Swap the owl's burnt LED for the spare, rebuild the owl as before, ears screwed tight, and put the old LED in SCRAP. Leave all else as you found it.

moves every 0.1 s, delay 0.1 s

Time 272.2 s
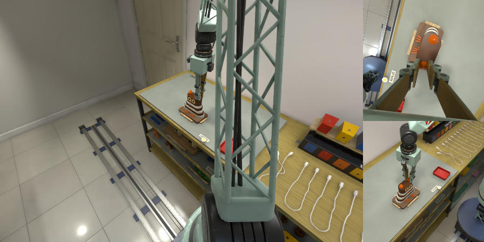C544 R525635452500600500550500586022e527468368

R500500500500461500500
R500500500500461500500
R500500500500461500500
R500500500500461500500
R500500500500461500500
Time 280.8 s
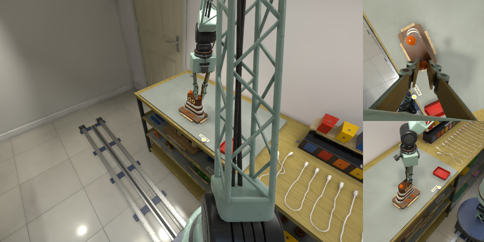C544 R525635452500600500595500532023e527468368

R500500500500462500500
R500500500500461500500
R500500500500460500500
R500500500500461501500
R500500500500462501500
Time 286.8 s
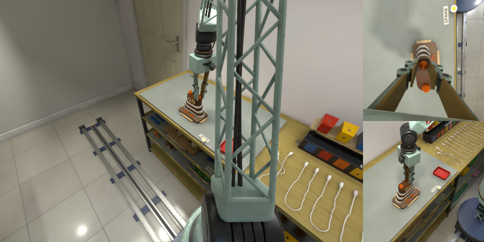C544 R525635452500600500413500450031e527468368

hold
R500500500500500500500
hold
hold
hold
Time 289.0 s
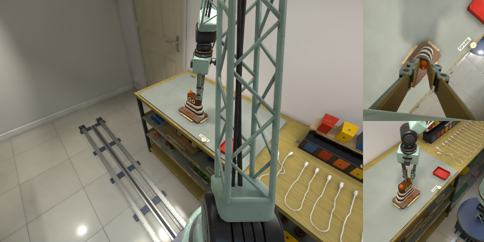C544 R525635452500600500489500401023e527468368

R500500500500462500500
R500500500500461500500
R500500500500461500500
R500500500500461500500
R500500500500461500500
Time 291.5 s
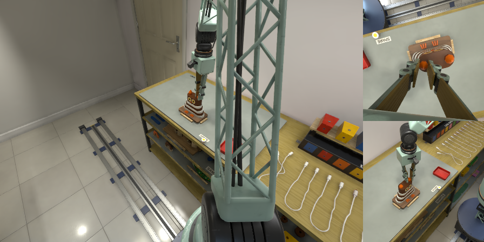C544 R525635452500600500457500590023e527468368

R500500500501461500500
R500500500500461500500
R500500500500462500500
R500499500500472500500
R500498500501488500500
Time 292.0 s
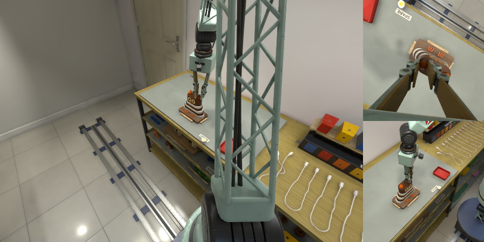C544 R525635452500600499407500536023e527468368

hold
R500497500500500500500
hold
hold
R500499500
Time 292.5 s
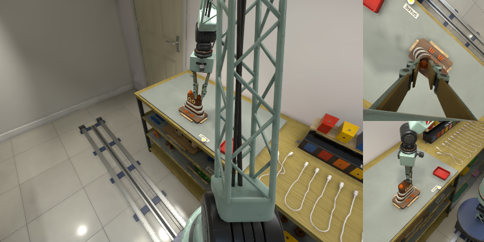C544 R525635452500600500403500526023e527468368

R500500500500500500510
R500500500500500500508
hold
hold
R500500500500503500500
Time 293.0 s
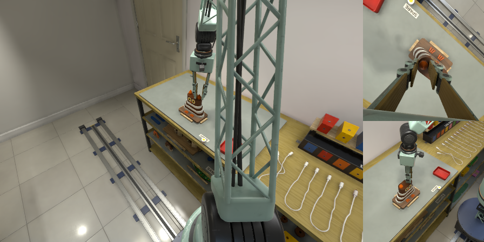C544 R525635452500600500403500526031e527468368

R500500500500517500500
R500500500500532500500
R500501500500538500500
R500500500500540500500
R500500500500540500500
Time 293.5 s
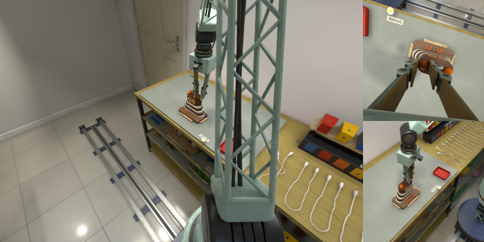C544 R525635452500600500432500573031e527468368

R500500500500539500500
R500500500500539500500
R500500500500539500500
R500500500500539500500
R500500500500539500500
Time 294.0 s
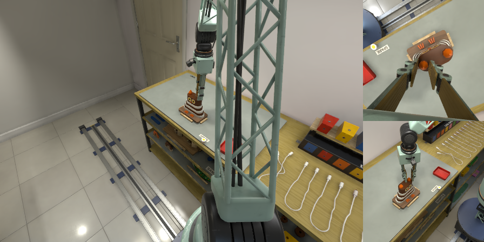C544 R525635452500600500494500600031e527468368

R500500500500539500500
R500500500500539500500
R500500500500539500500
R500500500500539500500
R500500500500539500500
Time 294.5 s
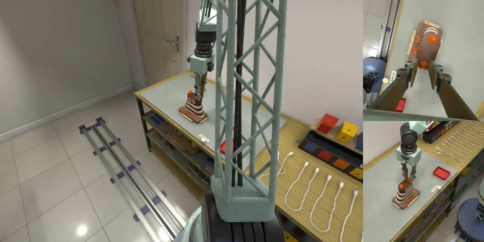C544 R525635452500600500570500572031e527468368

R500500500499540500500
R500500500500539500500
R500500500500539500500
R500500500500539500500
R500500501500539500500
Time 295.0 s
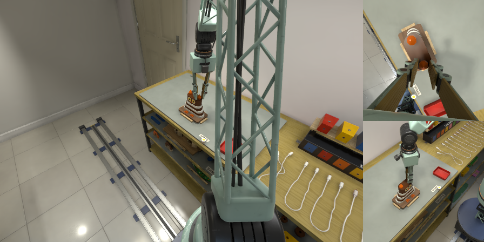C544 R525635452500600500600500503031e527468368

R500500500500539500500
R500500499500539500500
R500500500500539500500
R500500500500539500500
R500500500500539500500
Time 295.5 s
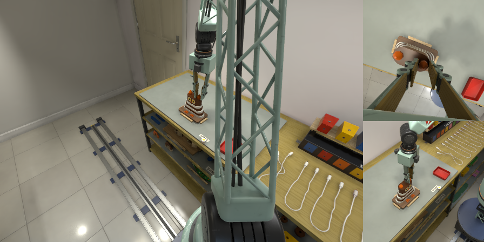C544 R525635452500600500575500433031e527468368

R500500500500539500500
R500500500500540500500
R500500500500539500500
R500500500500539500500
R500500500500539500500
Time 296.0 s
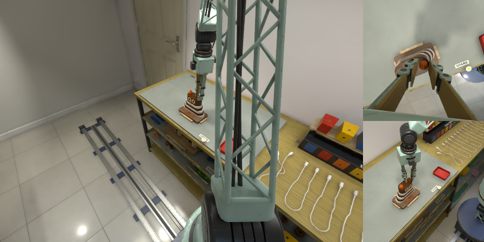C544 R525635452500600500516500401031e527468368

R500500500500539500500
R500500500500539500500
R500500500500539500500
R500500500500539500500
R500500500500539500500
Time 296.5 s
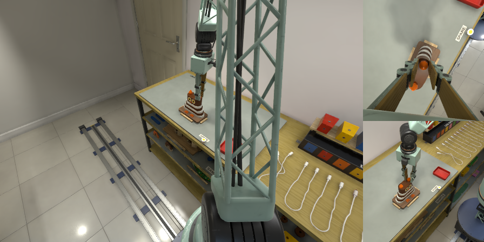C544 R525635452500600500443500418031e527468368

R500500500500539500500
R500500500500529500500
R500500500500512500500
hold
R500500500500500500487
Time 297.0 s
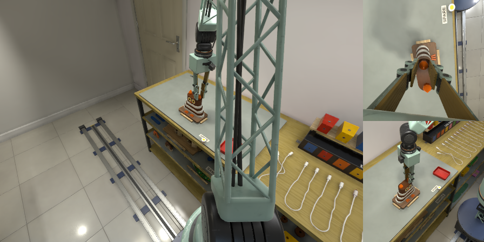C544 R525635452500600500411500454031e527468368

hold
hold
hold
R500500500
hold
R500500500500499500493
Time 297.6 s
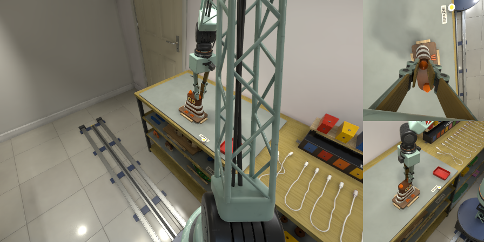C544 R525635452500600500411500454023e527468368

R500500500500499500504
hold
hold
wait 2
R500500500500484500500
R500500500500467500500
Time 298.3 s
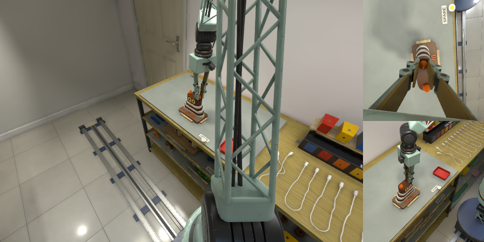C544 R525635452500600500416500445023e527468368

R500500500500461500500
R500500500500461500500
R500500500500461500500
R500500500500461500500
R500500500500461500500
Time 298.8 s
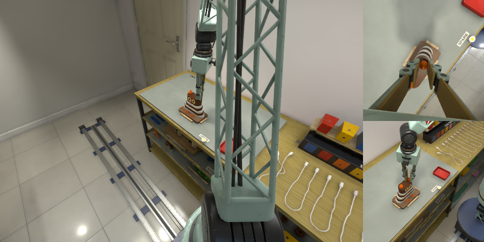C544 R525635452500600500477500403023e527468368

R500500500500461500500
R500500500500461500500
R500500500500462500500
R500500500500461500500
R500500500500461500500
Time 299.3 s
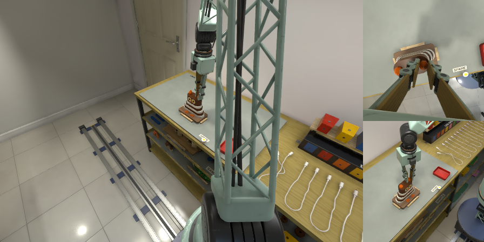C544 R525635452500600500550500413023e527468368

R500500500500461500500
R500500500500462500500
R500500500500461500500
R500500500500461500500
R500500500500461500500
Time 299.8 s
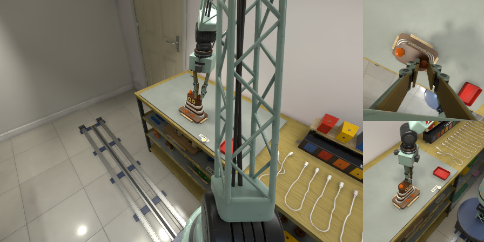C544 R525635452500600500593500464023e527468368

R500500500500461500500
R500500500500461500500
R500500500500461500500
R500500500500461500500
R500500500500461500500
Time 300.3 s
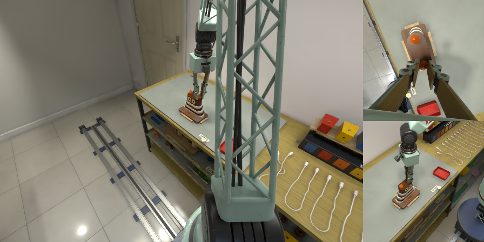C544 R525635452500600500593500538023e527468368

R500500500500462500500
R500500500500462500500
R500500500500461500500
R500500500500461500500
R500500500500461500500
